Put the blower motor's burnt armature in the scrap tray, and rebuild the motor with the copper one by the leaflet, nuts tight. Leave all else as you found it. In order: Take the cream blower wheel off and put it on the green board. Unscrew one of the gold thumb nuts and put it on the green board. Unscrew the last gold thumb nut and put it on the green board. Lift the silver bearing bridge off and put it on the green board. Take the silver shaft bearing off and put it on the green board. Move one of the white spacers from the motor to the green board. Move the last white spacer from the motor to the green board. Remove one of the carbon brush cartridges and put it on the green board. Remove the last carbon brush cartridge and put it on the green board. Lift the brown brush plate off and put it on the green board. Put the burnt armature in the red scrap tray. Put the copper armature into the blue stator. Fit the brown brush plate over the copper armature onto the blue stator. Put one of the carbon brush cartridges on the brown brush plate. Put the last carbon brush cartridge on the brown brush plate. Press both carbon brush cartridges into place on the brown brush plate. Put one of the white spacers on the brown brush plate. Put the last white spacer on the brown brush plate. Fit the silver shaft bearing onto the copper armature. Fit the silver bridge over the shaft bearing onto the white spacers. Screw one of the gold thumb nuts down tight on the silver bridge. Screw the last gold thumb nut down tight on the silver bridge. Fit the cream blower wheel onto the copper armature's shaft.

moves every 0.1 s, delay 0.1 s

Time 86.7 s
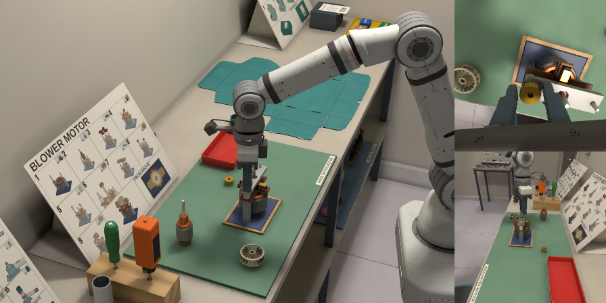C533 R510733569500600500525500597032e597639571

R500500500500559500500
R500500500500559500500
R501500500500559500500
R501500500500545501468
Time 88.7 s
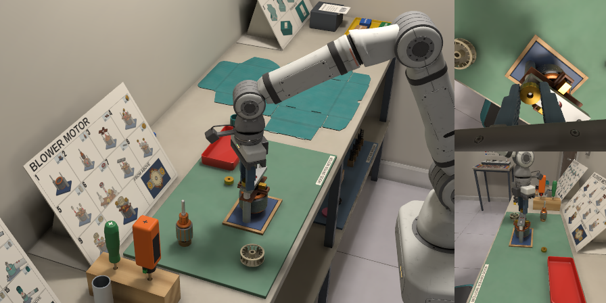C533 R511733569500600500447500584024e597639571

R500499500500442500500
R500499500500441500500
R500499500501441500500
R500499500501441500500
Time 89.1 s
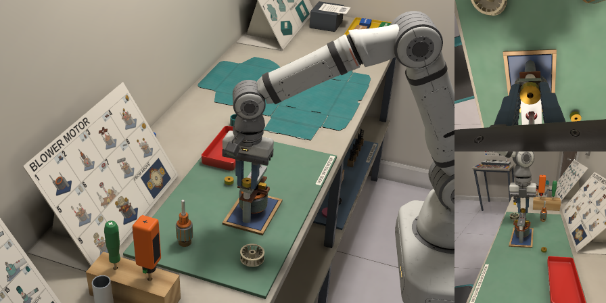C533 R511733569500600500401500513024e597639571

R500499500500441500500
R500499500500441500500
R500499500500441500500
R500499500500442500500
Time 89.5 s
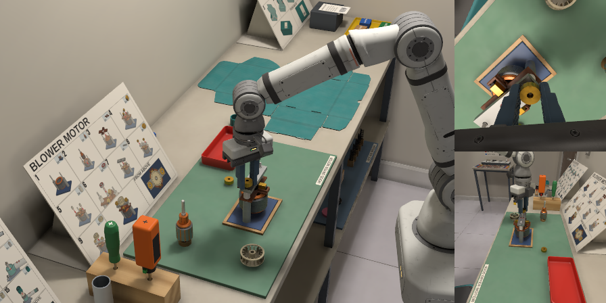C533 R511733569500600500420500440024e597639571

R500499500500442500500
R500499500500454500500
R500499500500477500500
hold
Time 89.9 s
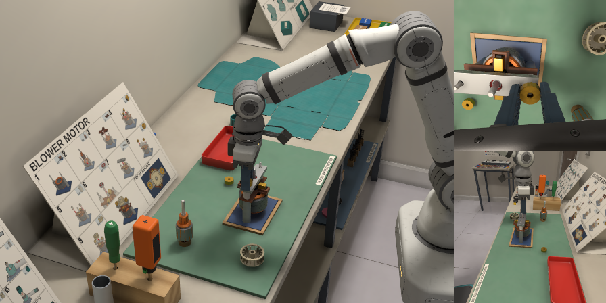C533 R511733569500600500480500402024e597639571

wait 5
R500498500
hold
hold
R500498500500500500510
R500498500500500500508
hold
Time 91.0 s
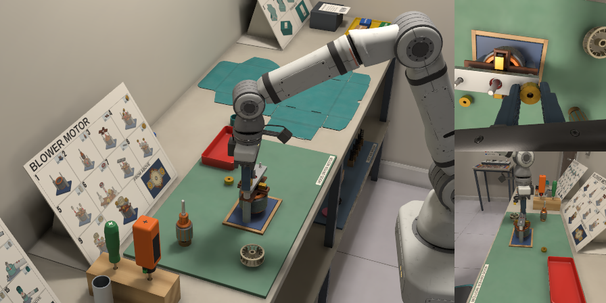C533 R510733569500600500482500402031e597639571

hold
R501501500500513500500
R501501500500535500500
R500500500500550500500
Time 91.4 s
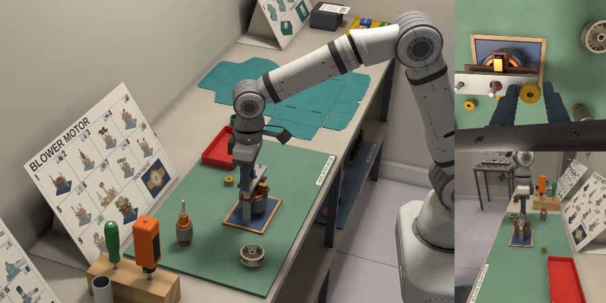C533 R511733569500600500468500405032e597639571

R500500500500555500500
R500500500500556500500
R500499500500556500500
R500499500500556500500
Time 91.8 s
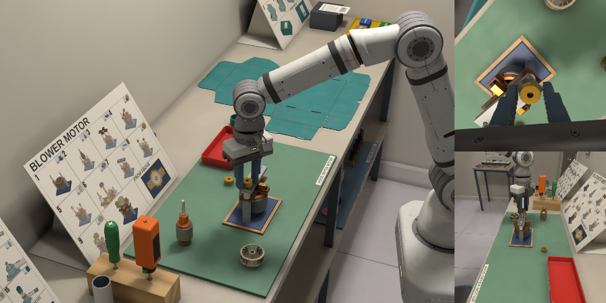C533 R511733569500600500409500459032e597639571

R500500500500556500500
R500500500500556500500
R500500500500556500500
R500500500500556500500
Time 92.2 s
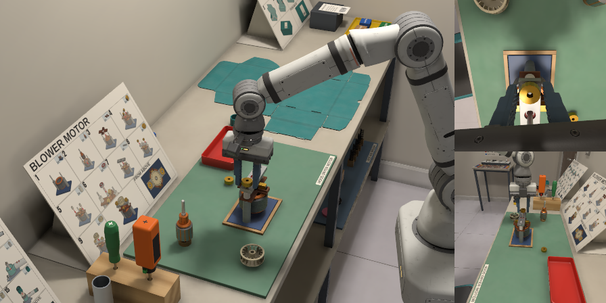C533 R510733569500600500413500550032e597639571

R501500500500555500500
R500500500500555500500
R500499500500556500500
R500500500500556500500
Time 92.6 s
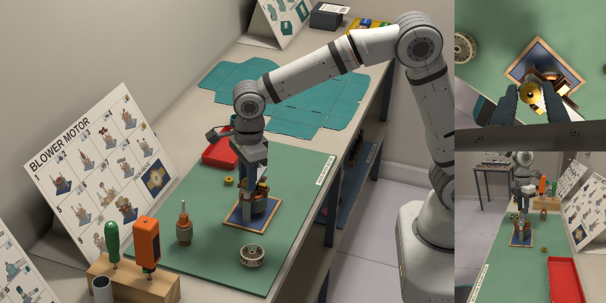C533 R510733569500600500469500595032e597639571

R500500500500556500500
R500500500500556500500
R500500500500556500500
R501500500500556501500
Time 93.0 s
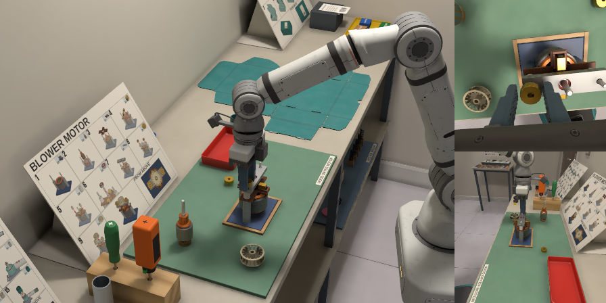C533 R510733569501600500559499581032e597639571

R501499500500556501500
R500499500500556500500
R499500500499556500500
R500500500500556500500
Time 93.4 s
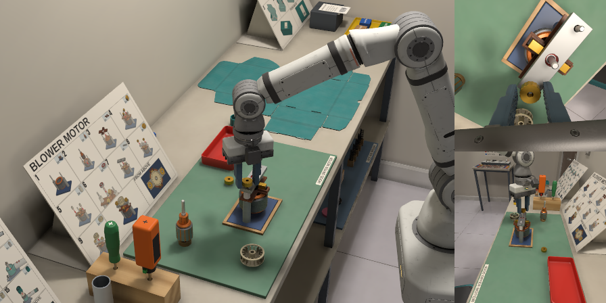C533 R510733569500600500599500510032e597639571

R501499500500555500500
R500500500500543501468
R500500500500521501500
hold
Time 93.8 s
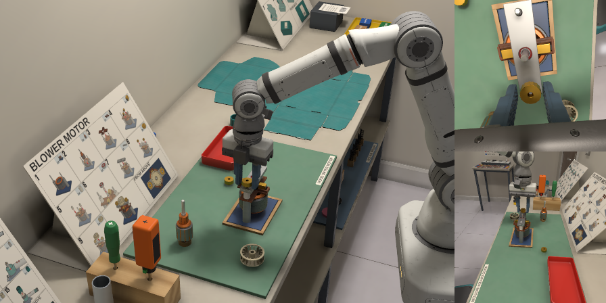C533 R511733569500600500588500452028e597639571

R500500500500500500500
hold
hold
R500500500500488500500
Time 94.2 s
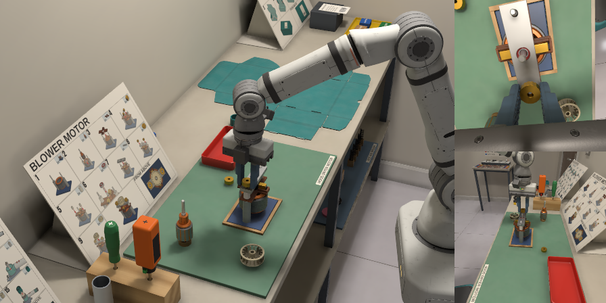C533 R511733569500600500588500452024e597639571

R500500500500467500500
R500500500500452500500
R500500500500447500500
R500500500500446499500
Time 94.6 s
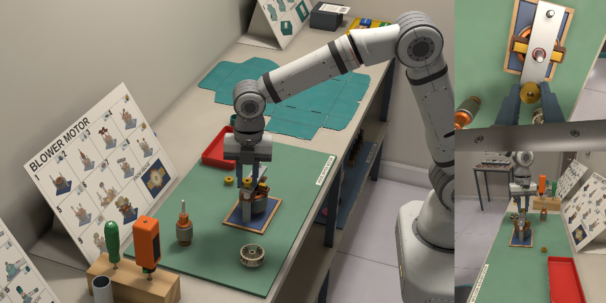C533 R511733569500600500599500512024e597639571

R500500500500446499500
R500500500500446500500
R500500500500446500500
R500500500500446500500
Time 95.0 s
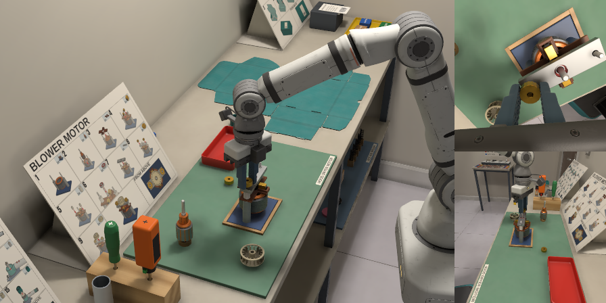C533 R511733569500600500559500580024e597639571

R500500500500446500500
R500500500501447500500
R500500500501447500500
R500500500500446500500
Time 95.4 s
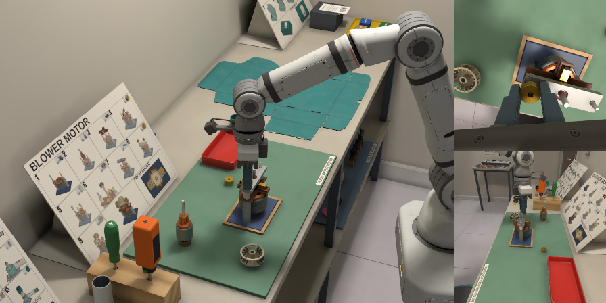C533 R511733569500600500494500600024e597639571

R500500500500446500500
R500500500501446500500
R500500500500446500500
R500500500500446500500
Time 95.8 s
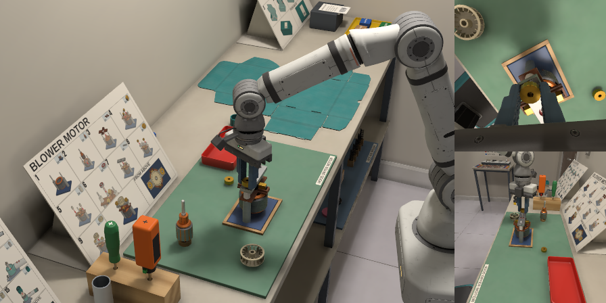C533 R511732569500600500423500564024e597639571

R500500500500446500500
R500500500500446500500
R500499500500445500500
R500499500500444500500
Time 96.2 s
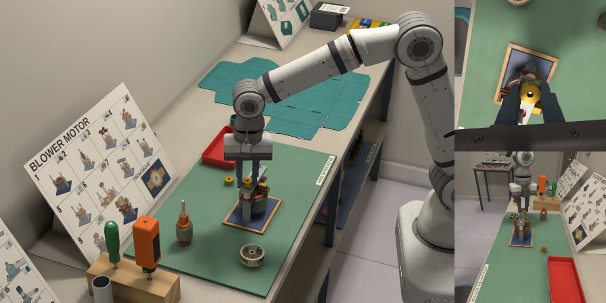C533 R511732569500600500401500489024e597639571

R500499500500444500500
R500499500500445500500
R500499500500445500500
R500497500500456500500
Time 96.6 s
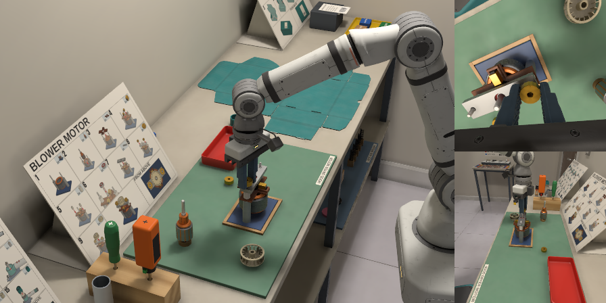C533 R511732569500600500450500413024e597639571

R500496500500478500500
R500496500
hold
hold
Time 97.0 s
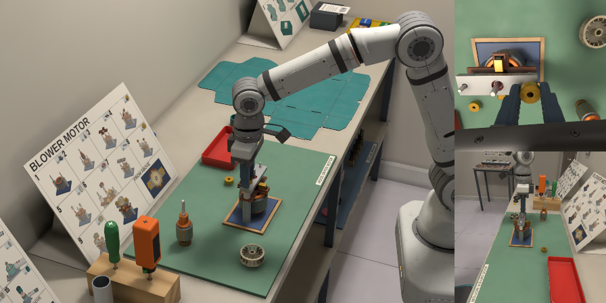C533 R511731569501600500468500405024e597639571

hold
R500494500500502500500
R500488500500504500500
R501486500500511500500
R500488499500520500500
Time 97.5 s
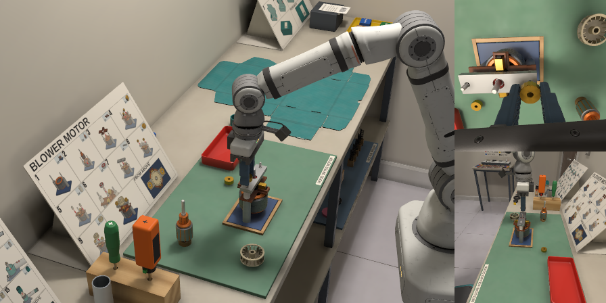C533 R510728569500600500463500407024e599639571

R497492492500529500500
R494497485500536500500
R491505480500542500500
R490510478500546500500
